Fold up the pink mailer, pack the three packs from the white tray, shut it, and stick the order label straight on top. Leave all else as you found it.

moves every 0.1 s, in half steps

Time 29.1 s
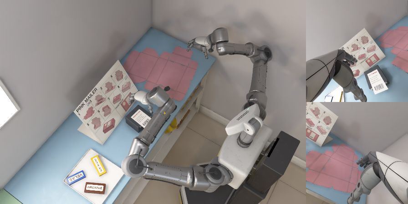C558 R572867565500600500419500558104t509490633i525612635m507613635r489613631e667864559 L491865473500600500581500442104t509510633i525388635m506387635r489387631e483839376

R501498497 L501498497
Rt501505501i500504499m500501500
Rt504527505i501516493m500510499r500504499
Rt511565500i503531482m499525495r498513496
Rt517593479i504536474m499537487r495532484
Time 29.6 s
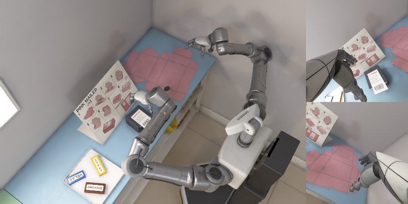C558 R572867565500600500419500558083t515534638i527636623m506631633r487622629e667864559 L491865473500600500581500442104t509510633i525388635m506387635r489387631e484839376

Rt517584465i503525479m498539478r494532482
Rt511551469i501511489m499522485r494527479
Ri500505494m499510491r497510491
Rt502507493i499502498m500502498
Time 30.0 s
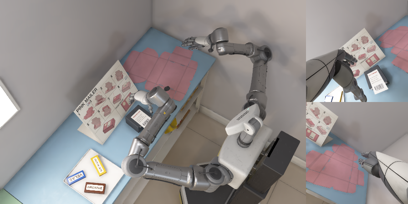C558 R571867565500600500419500558038t530601604i528650610m505661614r481654608e667864559 L491865473500600500581500442104t509510633i525388635m506387635r489387631e484839376

Rt499495499i493478517m499479513r501487511
Rt497477497i490441529m499422518r503440522
Rt494456490i492412523m501393482r506400494
Rt494453485i497431508m503416451r507410458
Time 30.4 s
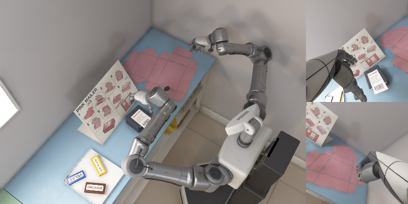C558 R572867565500600500419500558000t524568603i517584639m505563617r483567620e667864559 L491865473500600500581500442104t509510633i525388635m506387635r489387631e484839376

Rt497470483m503464451r508454444
Rt500492488m501494478r503490466
Rt500497496i500496499m500499494
Rt500497499i500493498m500500498r500500496
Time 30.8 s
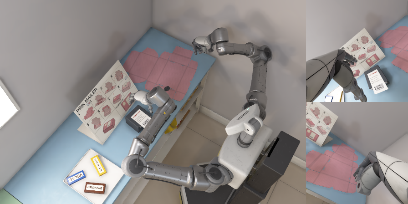C558 R572867565500600500419500558000t523550587i518558636m507547581r490543573e667864559 L491865473500600500581500442104t509510633i525388635m506387635r489387631e484839376

R501496497
R501490497e496496501 L501492497e498496501
R501482497e496488501 L501484497e498488501
R502476496e497480502 L502476496e498480501
